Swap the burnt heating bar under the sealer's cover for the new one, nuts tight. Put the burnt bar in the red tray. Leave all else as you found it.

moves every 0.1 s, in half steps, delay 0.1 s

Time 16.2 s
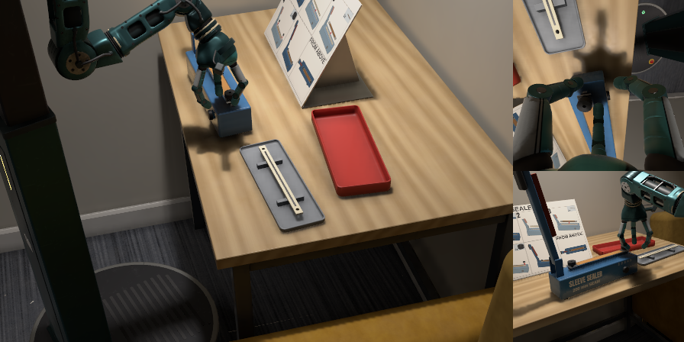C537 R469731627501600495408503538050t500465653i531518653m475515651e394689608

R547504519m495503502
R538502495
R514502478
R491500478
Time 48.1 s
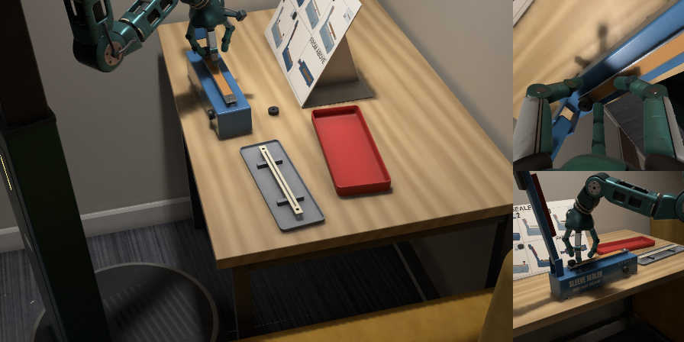C537 R461732681503600507423507437050t500465652i531518652m475514651e406690615

R507502550
R521502530m495503501
R526504503
R515502481
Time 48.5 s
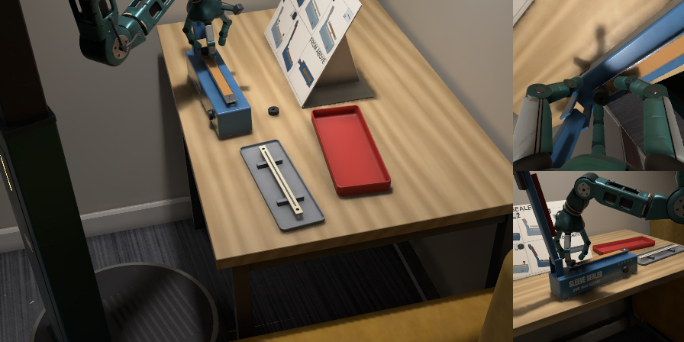C537 R461732689504600506423507437054t500465652i531518652m470517652e410689620

R503500474
R499502471m506497499
R506504471m508495499
R514502473m510494498
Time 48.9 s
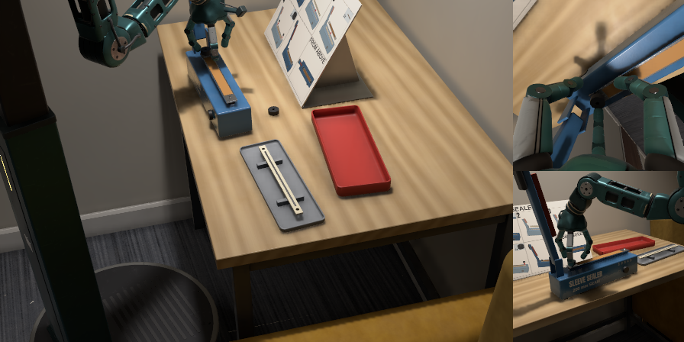C537 R462732686503600507423507437060t500465652i531518652m463522653e409689618

R515500477m512493498
R506498479m513492497
R493498486m514492497
R476496505m511494497
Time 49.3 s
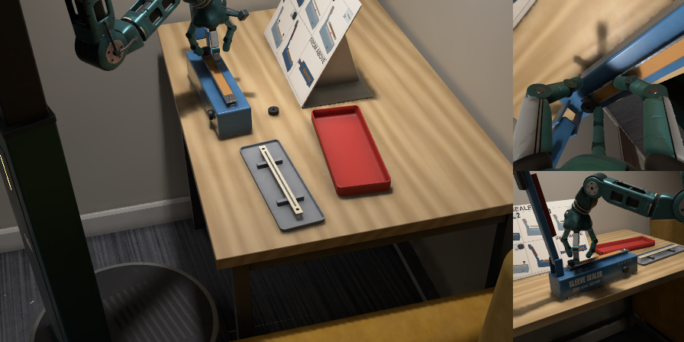C537 R463732681503600507423507437056t500465652i531518652m467519653e407689616

R469496527m500500501
R483498546m495503501
R505502551m494504502
R523504529m495503501
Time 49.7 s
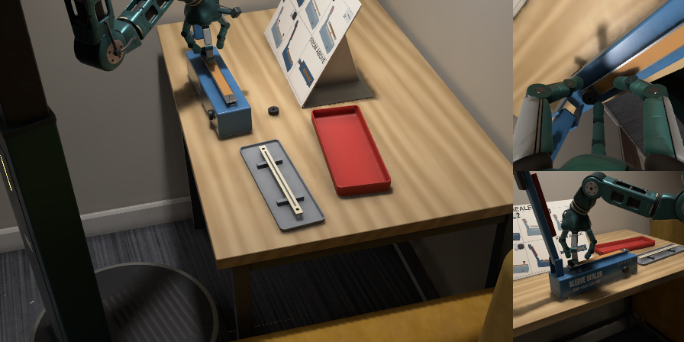C537 R459731685504600507423507437051t500465652i531518652m474515652e408689617

R528504502
R515502481
R503500474
R498502470m506496499
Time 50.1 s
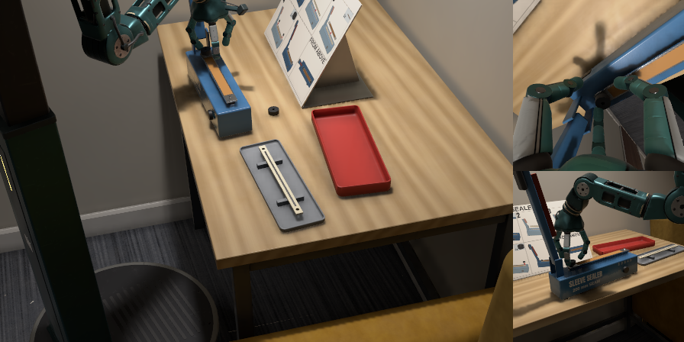C537 R462732689503600507423507437059t500465652i531518652m464521653e410689620

R505502469m509495498
R512502474m510494498
R516500479m512493498
R506498481m513493497
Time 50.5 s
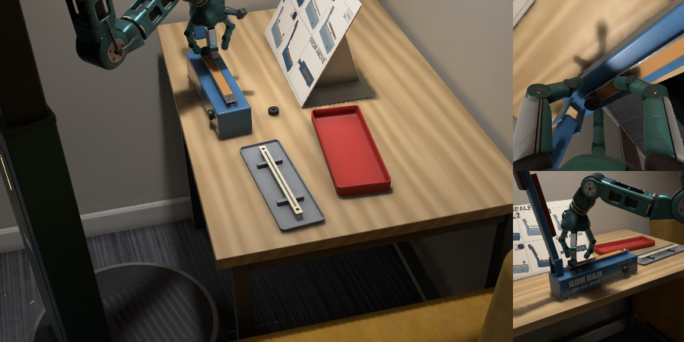C537 R462732683503600507423506437059t500465652i531518652m463522653e408689617

R493496486m513492497
R476496505m510494497
R469498527m499500500
R484500546m495503501
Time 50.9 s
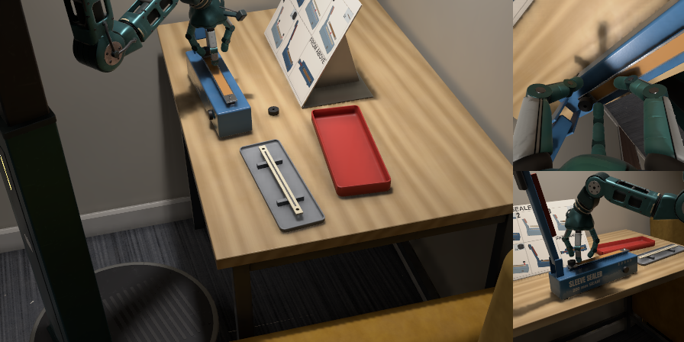C537 R461731681503600507423507437050t500465652i531518652m475514651e406690615

R503502552m494504502
R511502537
Rm498501501
hold
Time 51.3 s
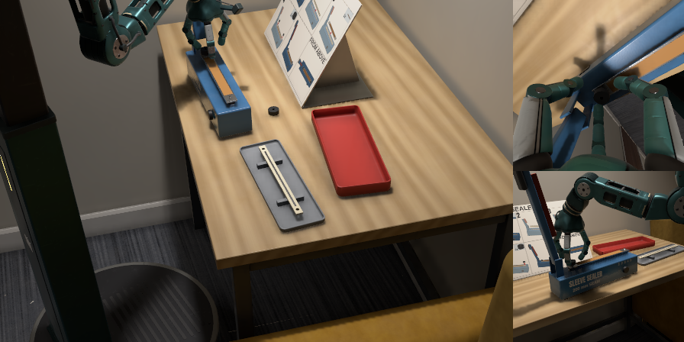C537 R460732690504600506423507437053t500465652i531518652m470517652e410689620

hold
hold
hold
R511502495
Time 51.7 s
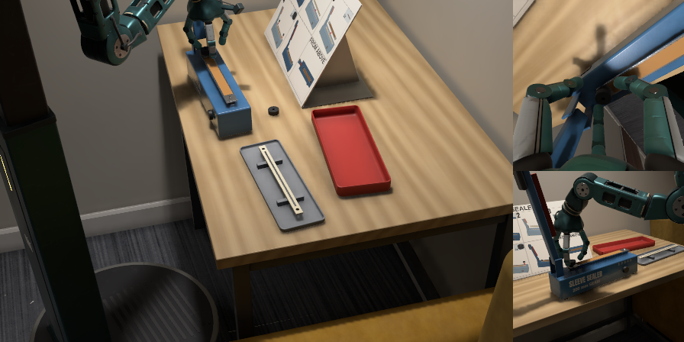C537 R460732690504600507423507437054t500465652i531518652m470518652e410689620

R519502489
R513502480
R502500477
R499502471m506497499
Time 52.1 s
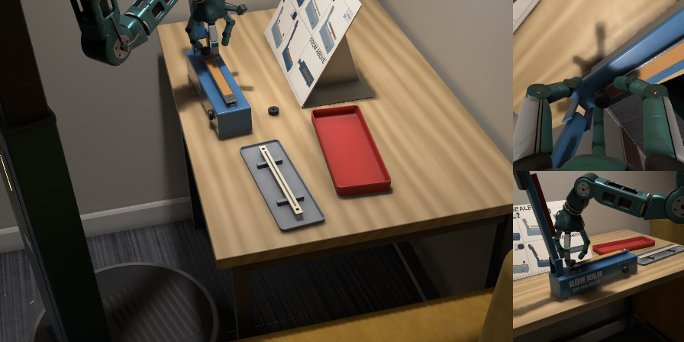C537 R462732688503600507423507437058t500465652i531518652m465520653e410689620

R506500471m508496498
R514500473m509495498
R516500479m510494498
R505498484m512493497
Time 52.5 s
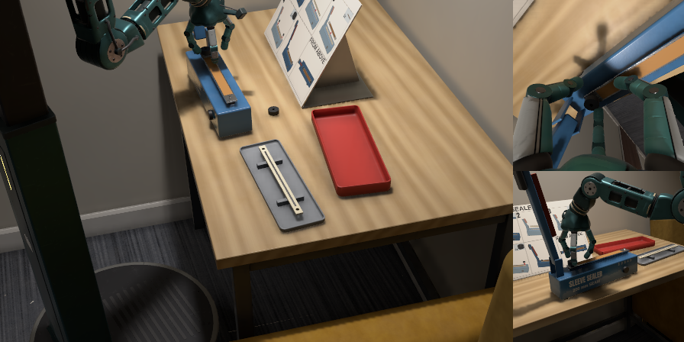C537 R462732683503600507423506437059t500465652i531518652m463521653e408689617

R491496487m512493497
R476496505
R469498527m499501501
R484498546m495503502
